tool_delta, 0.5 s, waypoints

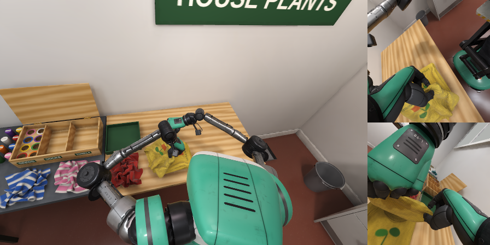R -15 777 547, -34 94 -5, -92 -35 -16, 0, tips 16 38 122, 16 58 124, 7 45 63, -10 43 56, -22 42 51. L 18 780 422, -32 94 -12, -88 -34 -33, 0, tips 16 -39 122, 16 -58 124, 6 -45 63, -10 -43 56, -22 -42 51. Base. Camera 971, 8 76 64, 99 -10 0

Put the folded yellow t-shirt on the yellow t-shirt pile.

R487400537500500500501t500507498i501491497m500500501r500500500l501499501 L501400538500500500500t500492497i501508497m500500500r500500500l501500500 B500500500
